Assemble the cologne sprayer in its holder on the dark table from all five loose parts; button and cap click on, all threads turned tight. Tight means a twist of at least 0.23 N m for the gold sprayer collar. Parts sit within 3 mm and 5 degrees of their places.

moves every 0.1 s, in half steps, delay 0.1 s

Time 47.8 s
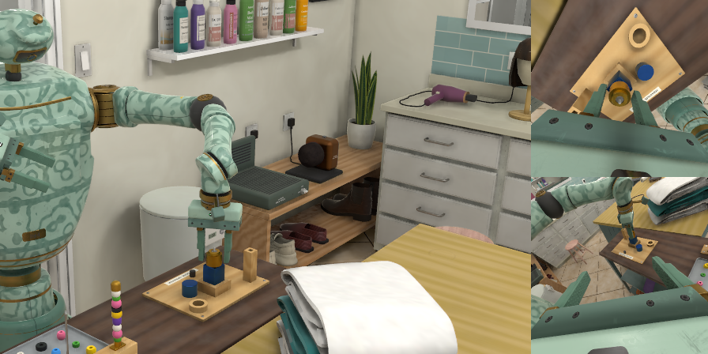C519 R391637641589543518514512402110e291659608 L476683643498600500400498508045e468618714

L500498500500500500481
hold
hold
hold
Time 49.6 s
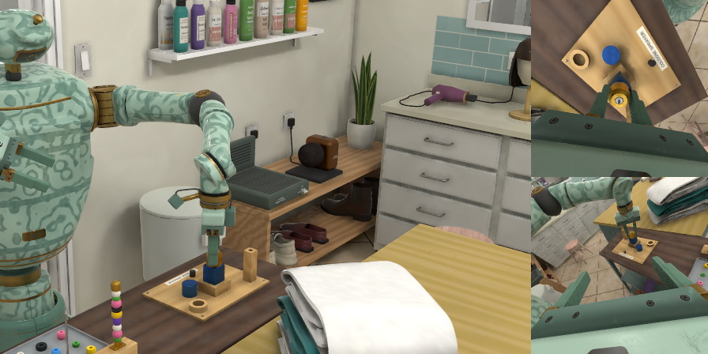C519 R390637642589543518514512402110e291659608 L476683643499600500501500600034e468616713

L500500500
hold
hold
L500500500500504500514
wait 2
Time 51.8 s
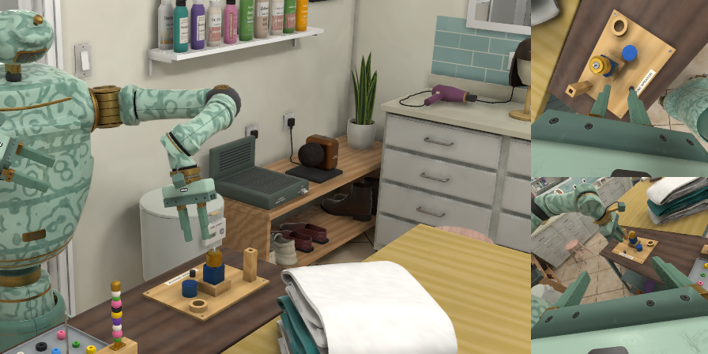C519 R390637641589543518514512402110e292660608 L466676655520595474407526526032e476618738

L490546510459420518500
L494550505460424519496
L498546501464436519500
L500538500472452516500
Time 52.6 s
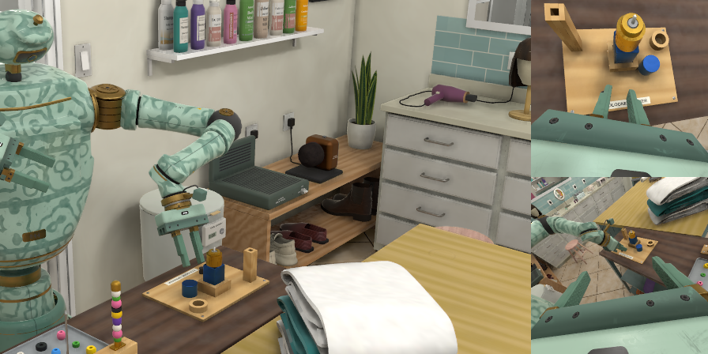C519 R391637641589543518514512402110e292660608 L465693657531585456419499442028e477635746

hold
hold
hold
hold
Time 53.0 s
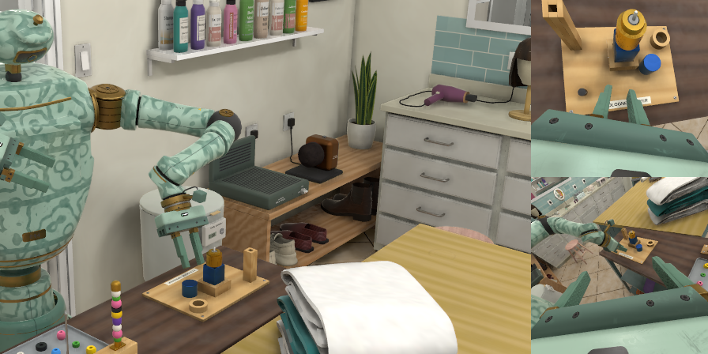C519 R391637641589543518514512402110e292660608 L464693657531584456419499441028e477636746

L507488507500498500500
L519480516500494500500
L533480533500490500500
L546486543500486500500
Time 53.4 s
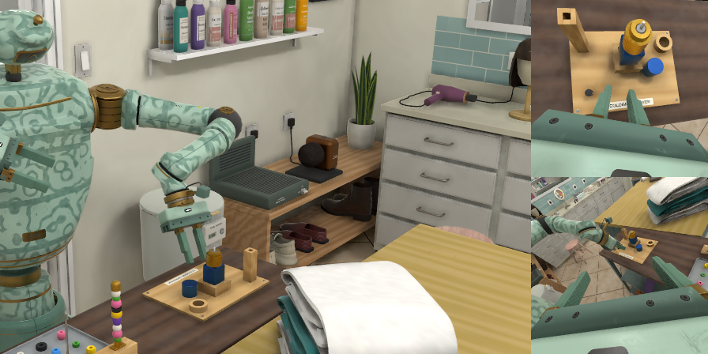C519 R390637641589543518514512402110e292660608 L467691659532584457421499439028e477634748

L544498540500484500500
L533510528500488500500
L518514514500494500500
L506514505
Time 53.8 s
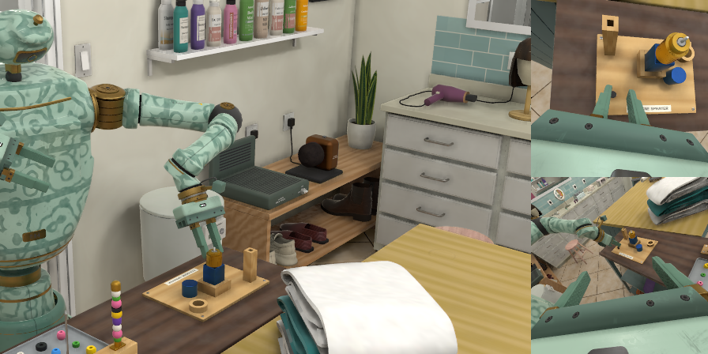C519 R391637642589543518514512402110e292660608 L475691666536585460426499432028e477634757

L500510503
L498506501
hold
hold
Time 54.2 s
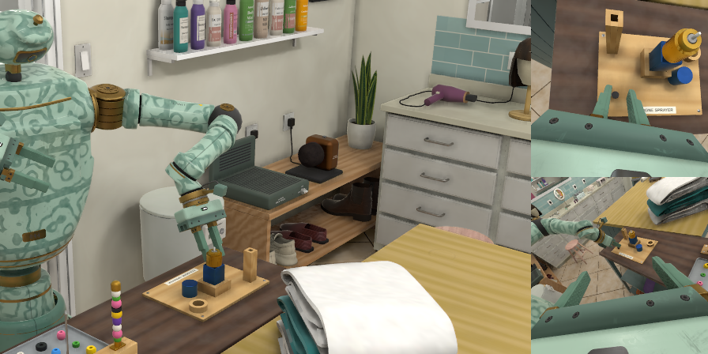C519 R391637641589543518514512402110e292660608 L476693667536585460427499432028e477635757

hold
L498490501500498500500
L501480502
L504486505e500486500
L506498505500498500500
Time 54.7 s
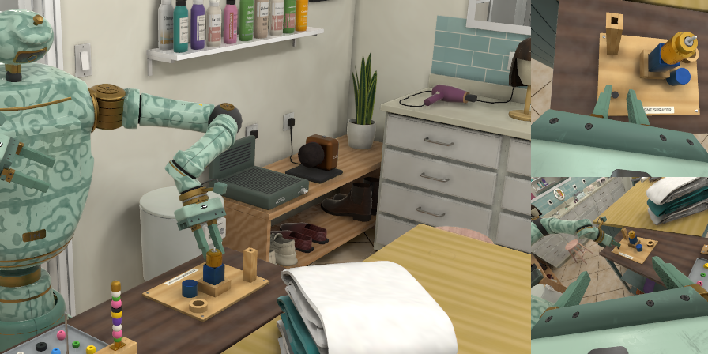C519 R391637641589543518514512402110e292660608 L476691667536585461428499431028e477634757

L505508504
L502512503
L498510501
L498506501
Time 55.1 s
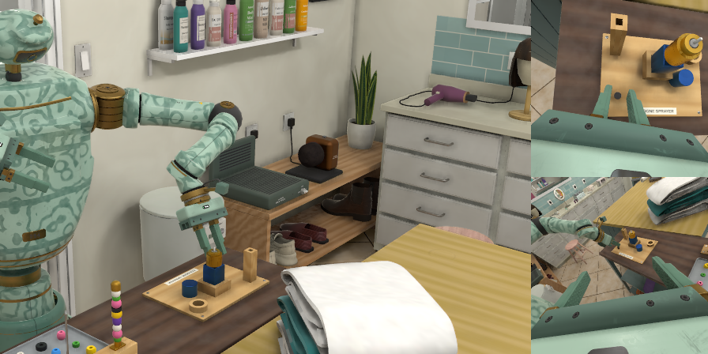C519 R391637641589543518514512402110e292660608 L477692668536585461428499430028e477633758

hold
hold
hold
L500510500
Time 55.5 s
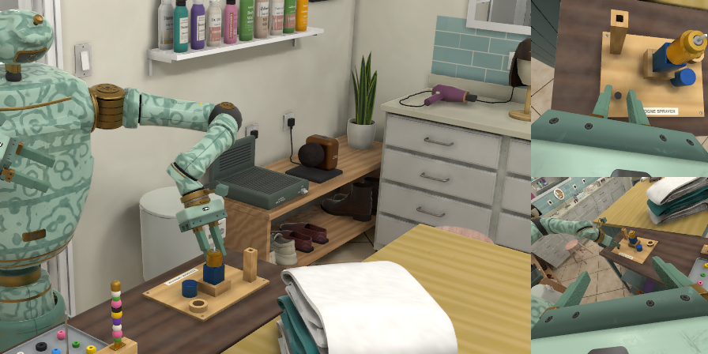C519 R391637641589543518514512402110e292660608 L477693668536585461428499430028e477634758

L500520500
L498522501
L498520501
L498514501
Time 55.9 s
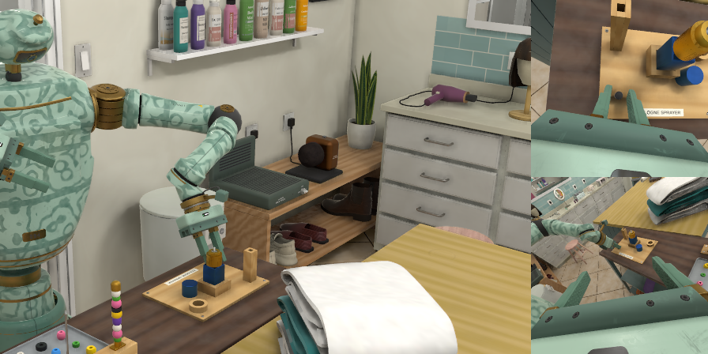C519 R391637641589543518514512402110e292660608 L477697668536585461428499430028e476635757

hold
hold
L500498500500500500479
hold
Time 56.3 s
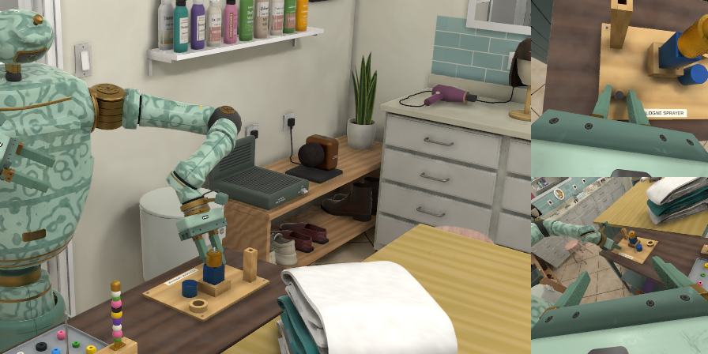C519 R391637641589543518514512402110e292660608 L477699668536585461428499430028e476636757

hold
hold
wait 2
L500480500
L499456498
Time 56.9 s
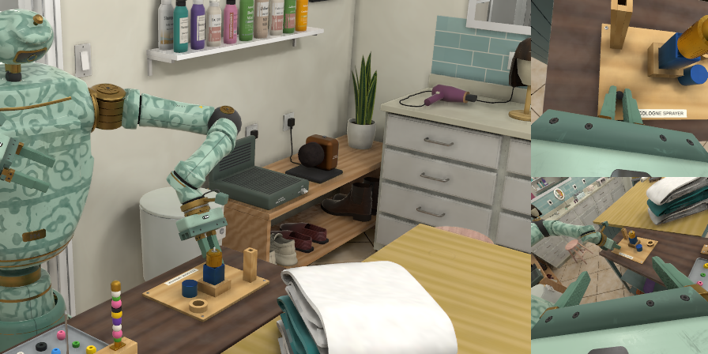C519 R391637641589543518514512402110e292660608 L477698668536585461428499430013e476636757

L499434488
L501420474
L502420454
L501428437
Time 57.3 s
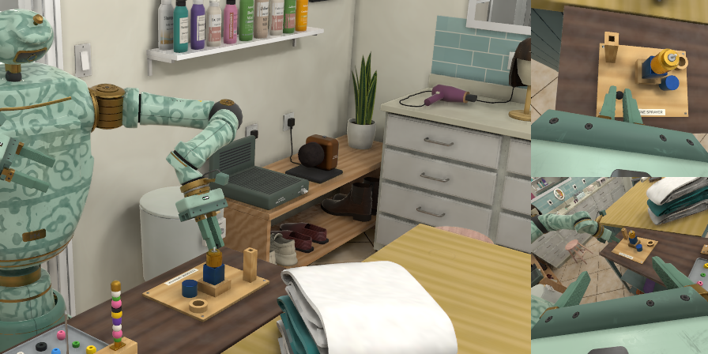C519 R391637642589543518514512402110e292660608 L477683664536585461428499430013e477631756

L501438423
L500450418
L500468428e492480431
L500484446
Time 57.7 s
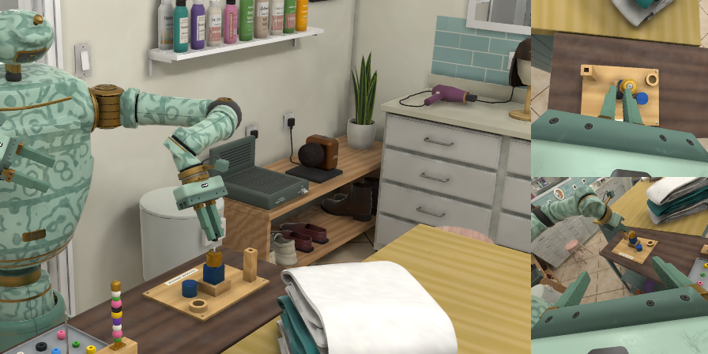C519 R391637641589543518514512402110e292660608 L477671647536585462428499430013e477626740

L502498472
L500508493
hold
hold
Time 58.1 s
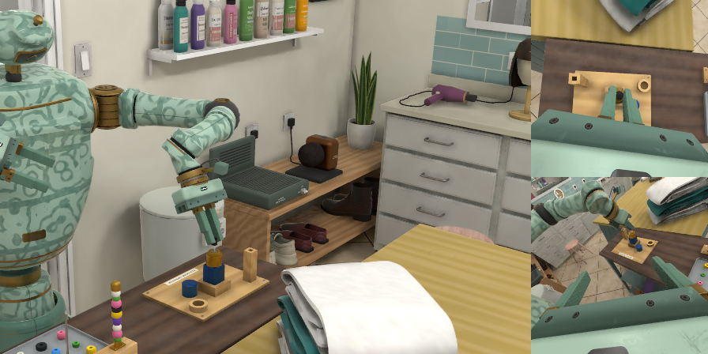C519 R391637642589543518514512402110e292660608 L477671642536585461428499430013e476625733

hold
L501508502
L501516502
L500522500
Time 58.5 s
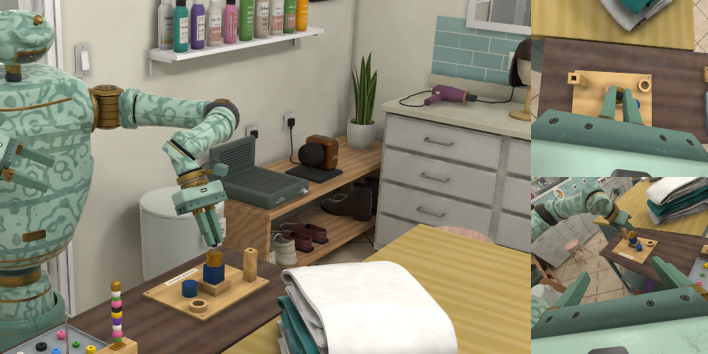C519 R390637641589543518514512402110e292660608 L477672642536585461428499430013e476626733

L498524501
L498534501
L498544501
hold
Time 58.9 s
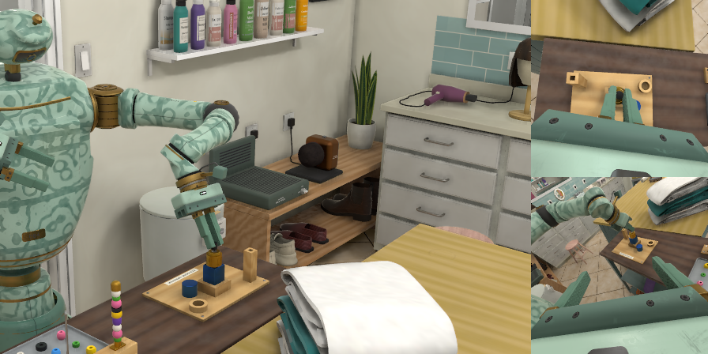C519 R390637642589543518514512402110e292660608 L477674642538583459428499430013e476627734

L500542503
hold
hold
L500528500
L500518500
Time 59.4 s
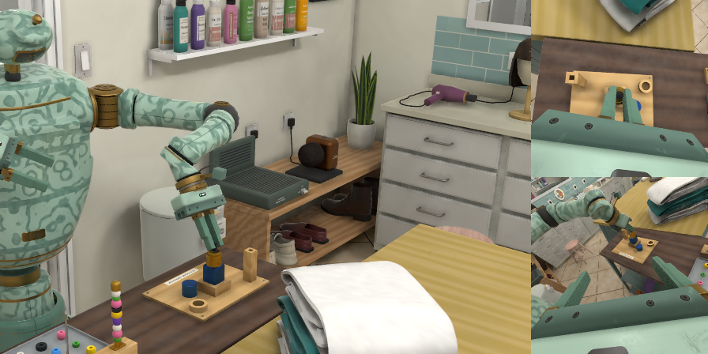C519 R390637642589543518514512402110e292660608 L477675642538583459428499430013e476628734

L500510500
L498502501
L498498501
L500496500
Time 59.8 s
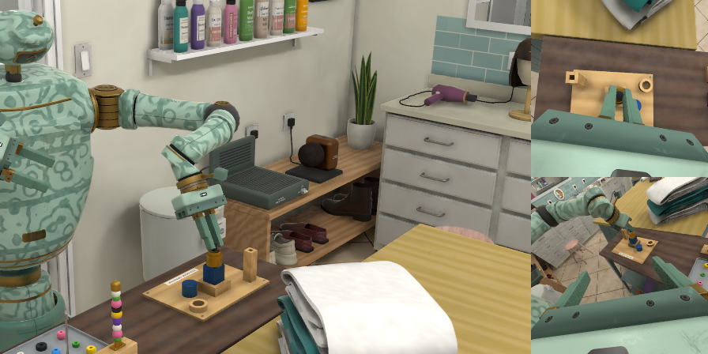C519 R390637642589543518514512402110e292660608 L477675642537584461428499430013e476627733

hold
hold
L498498501
L498500501499500498514
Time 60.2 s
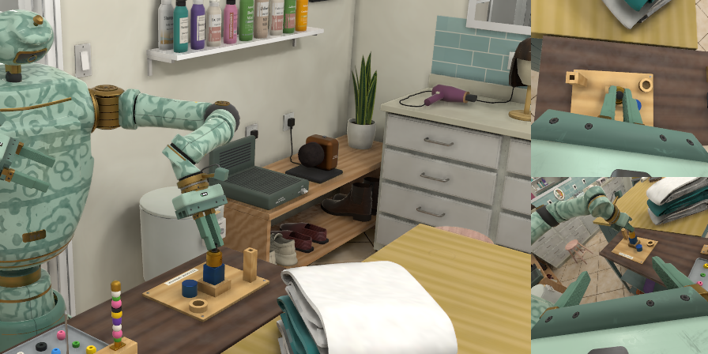C519 R391637641589543518514512402110e292660608 L477674642536585461428499430013e476627733

hold
hold
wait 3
L498488501500496500500
L498476501500490500503
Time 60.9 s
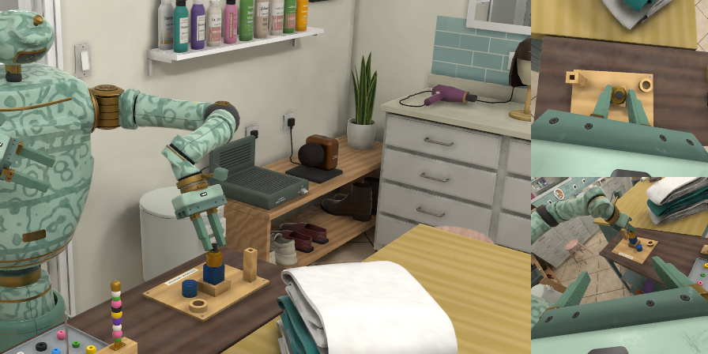C519 R391637641589543518514512402110e292660608 L477675642537584461428499430027e476627733

L493474497500480500500
L488480494500470500506
L483488490499464498500
L479496488499464498509e481476447
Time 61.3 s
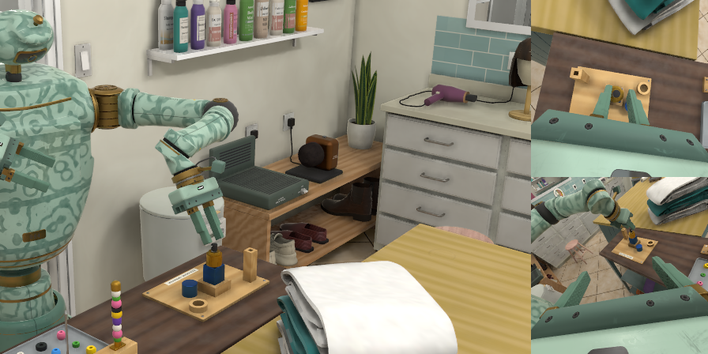C519 R391637642589543518514512402110e292660608 L476670641542585467439499421027e475624729

L475504486502466499500e477470445
L472510486502464499500e472472441
L472518486499464498500e471480442
L475522486499466498505e469488444
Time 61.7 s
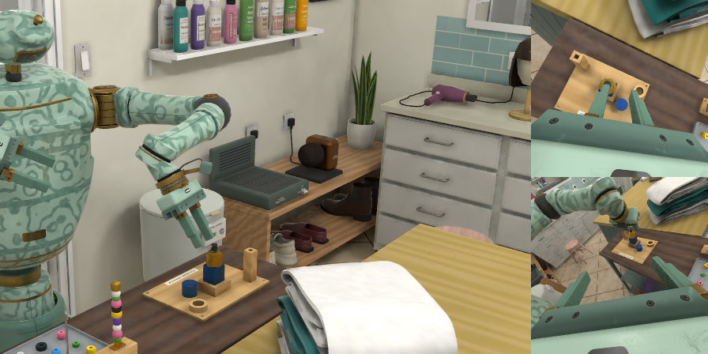C519 R391637642589543518514512402110e292660608 L471671638550584480463500407036e470618717

L481528491500466500500e469488451
L484530495500464500500e468494452
L486530498499464498500e468498456
L491532501500466497505e471506460
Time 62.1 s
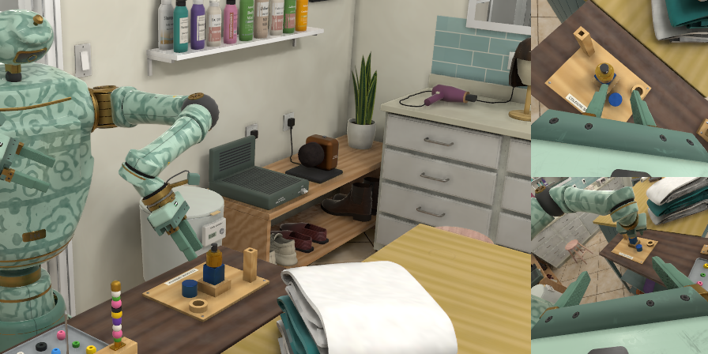C519 R391637641589543518514512402110e292659608 L467676636554584492486500401041e463616705

L494532502502466499500e474512467
L495534504500466500500
L497530502500472500500
L498526504500478500500
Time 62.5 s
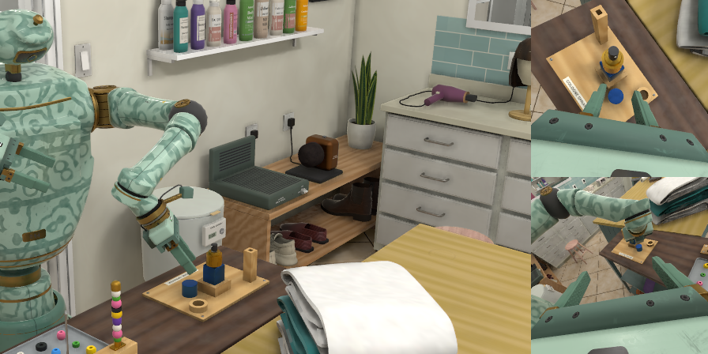C519 R391637641589543518514512402110e292659608 L465684636555583507513500401046e457619697

L500520503
L498516501
L498510501499500498500
hold
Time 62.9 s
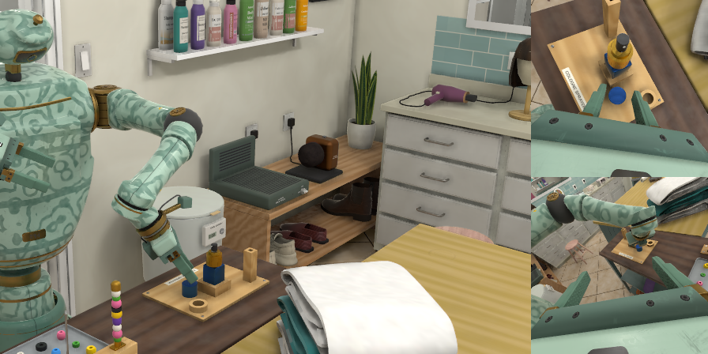C519 R391637641589543518514512402110e292660608 L465689636553583515526500403046e455622695

L500502500500500500500
hold
hold
hold
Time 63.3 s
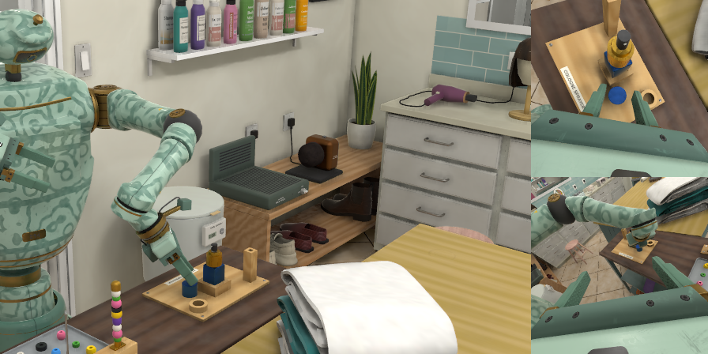C519 R391637641589543518514512402110e292660608 L465690636553583515526500404046e455623695

L500512503e498500497
L500524503e494504492
L500530500e494510495
L500528500e496516495
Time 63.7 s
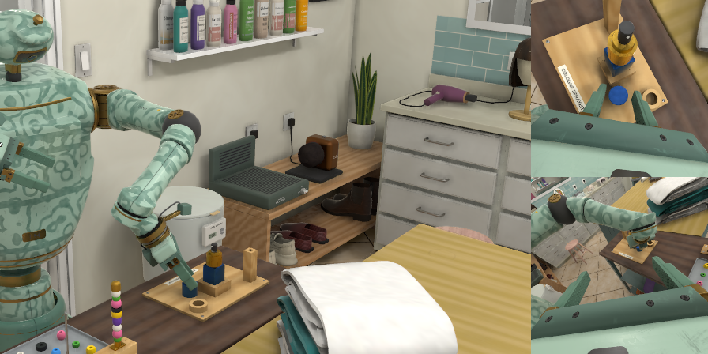C519 R391637641589543518514512402110e292660608 L465694636554583515526500404046e454623694

L498516501
hold
hold
L498498501500500500477
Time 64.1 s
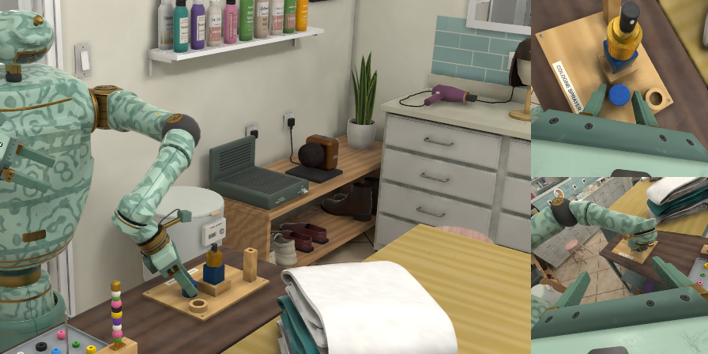C519 R391637641589543518514512402110e292660608 L465697636553583515526500404046e454625694

hold
hold
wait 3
L500484500500504500500
L500466500500510500500
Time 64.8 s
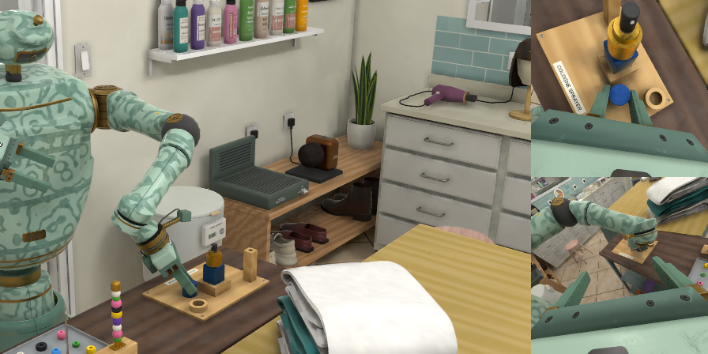C519 R391637641589543518514512402110e292660608 L465697636553583515526500404033e454625693

L502446499500520500500
L500436497500528500500
L500432497500532500500
L503434498500532500500
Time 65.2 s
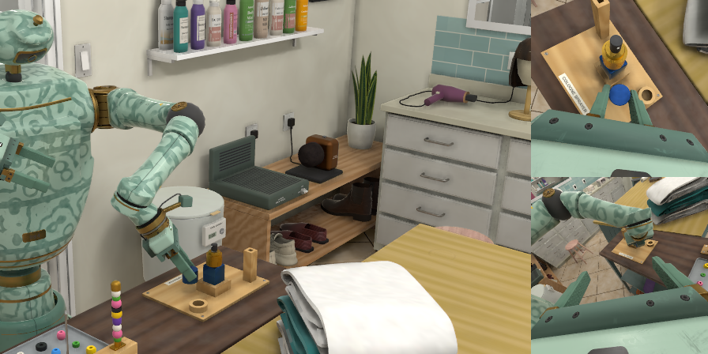C519 R391637641589543518514512402110e292660608 L465687636555583507512500401033e457618697

L506440501500532500500
L510446503500534500500
L520448510500534500500
L530452518500532500500
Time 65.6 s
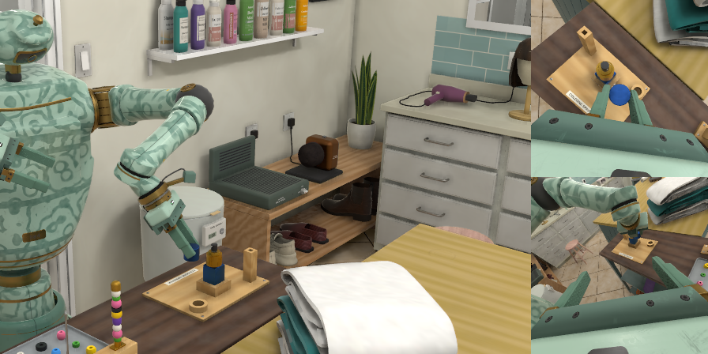C519 R390637641589543518514512402110e292660608 L466673636555583492486499401033e461609705

L539464523501532502500
L540478525500532500500
L534496523500528500500
L525506517500520500500
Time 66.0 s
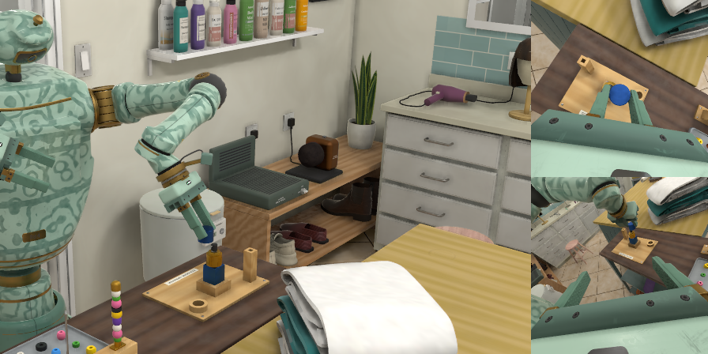C519 R391637641589543518514512402110e292660608 L474666640551583478462499407033e468606719

L513512508500510500500
L504512502
hold
hold
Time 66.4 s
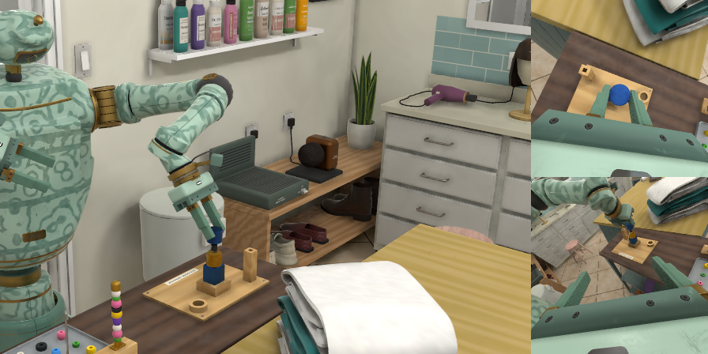C519 R391637641589543518514512402110e292660608 L477668642549583473453499412033e471608725

hold
L498512501
L498524501500502500500
L500524500
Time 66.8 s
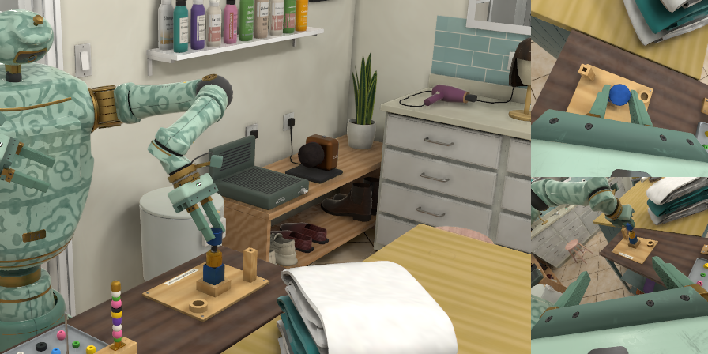C519 R390637641589543518514512402110e292660608 L477669642549583474454499411033e471609725

L501520502
L500520503
L498520501
L498522501
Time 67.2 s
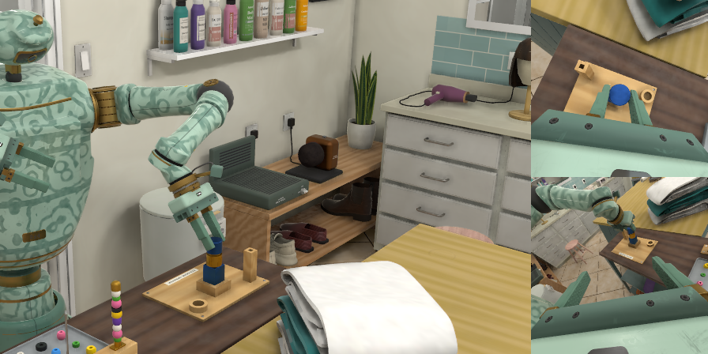C519 R391637641589543518514512402110e292660608 L477674642549583473453499412033e472611724

L498528501
L498530501
hold
hold
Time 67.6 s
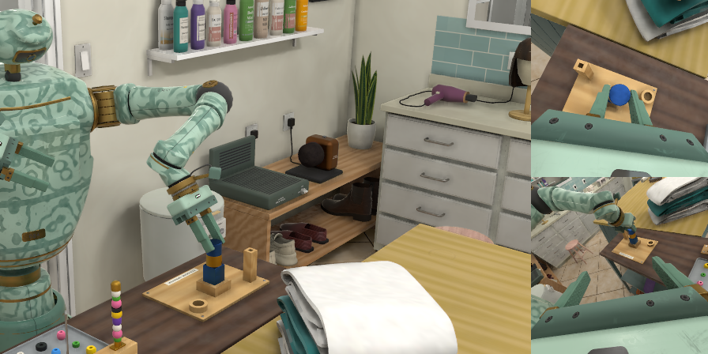C519 R390637642589543518514512402110e292660608 L477675642550582472453499412033e472612724

hold
L501522502
L501514502
L501508502
L498502501
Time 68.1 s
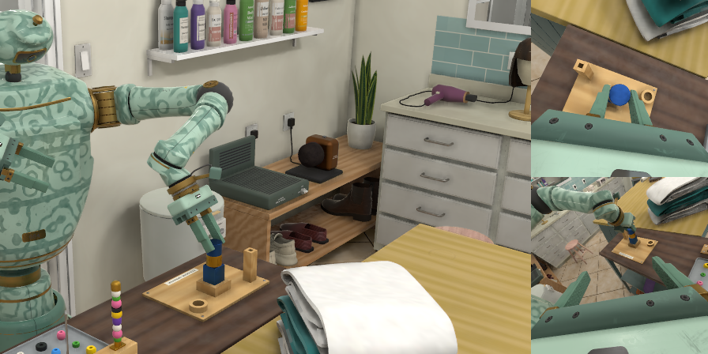C519 R390637642589543518514512402110e292660608 L477675642550582472453499412033e472612724

L498498501
L498496501
hold
hold
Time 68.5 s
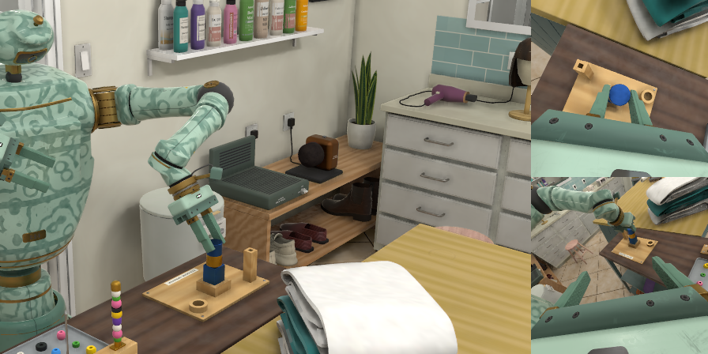C519 R391637641589543518514512402110e292660608 L478675642549583473453499412033e472612724

L498498501
L498500501500500500514
hold
hold
hold
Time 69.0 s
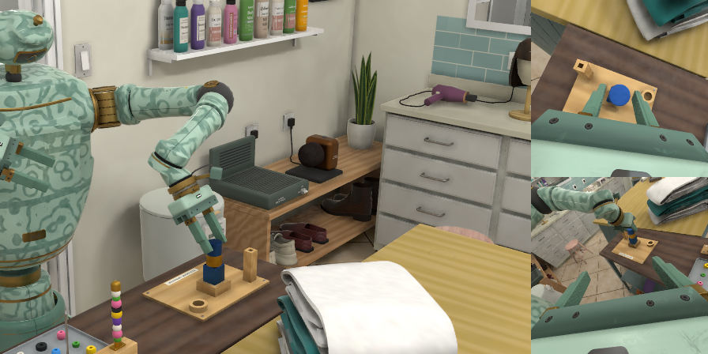C519 R390637641589543518514512402110e292660608 L477675642549583473453499412047e472612724

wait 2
L494484505500500500506
L486466508500500500519
L473448514
L464436521500500500513
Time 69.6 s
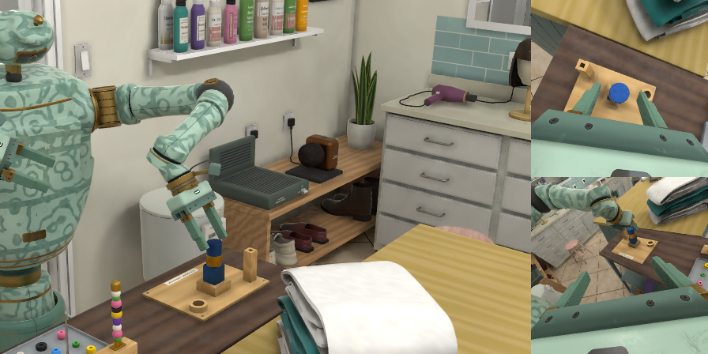C519 R391637641589543518514512402110e292660608 L476673643549583473453499412065e472610725

L453438527
L447446529503500500506
L454460526
L467472519
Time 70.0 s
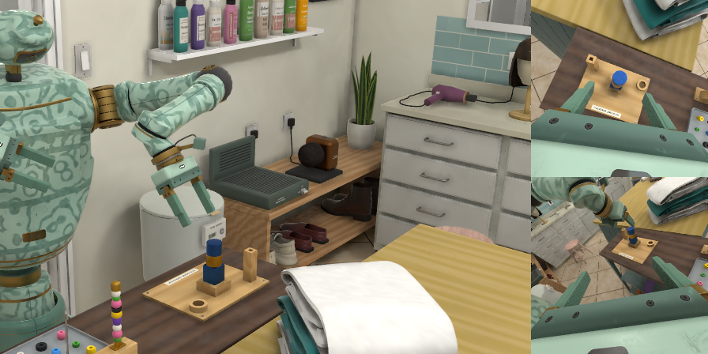C519 R391637642589543518514512402110e292660608 L466659648549583473453499412085e470602728

L483486510500498500500
hold
hold
hold
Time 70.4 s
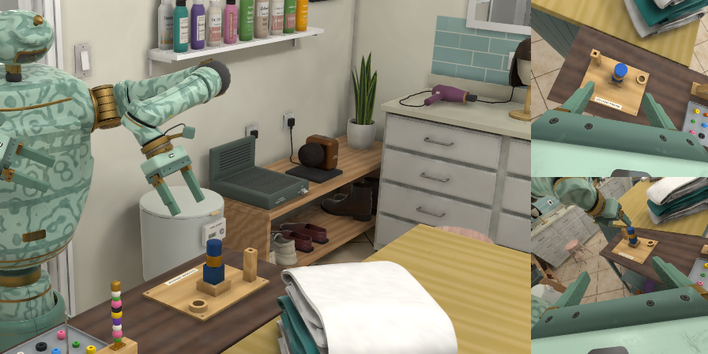C519 R391637641589543518514512402110e292660608 L462655651549583474453500412085e470599728

hold
hold
hold
hold
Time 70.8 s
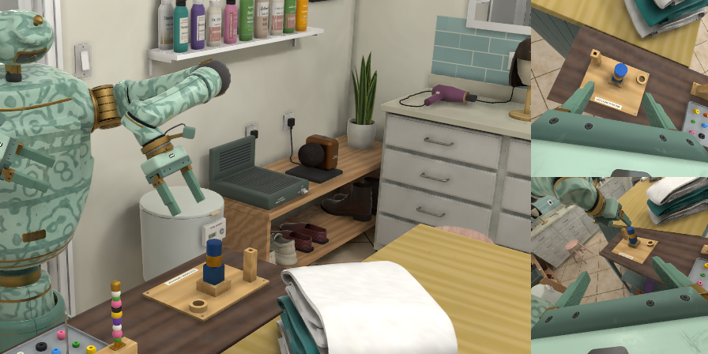C519 R391637641589543518514512402110e292660608 L462655651549583474453500412085e469599728

hold
hold
hold
hold
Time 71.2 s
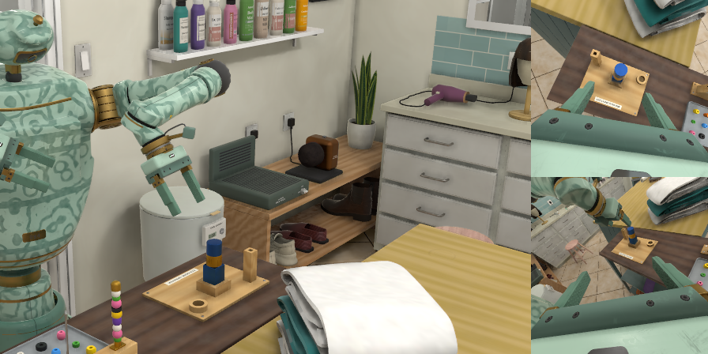C519 R391637641589543518514512402110e292660608 L462655651549583474453500412085e469599728

done
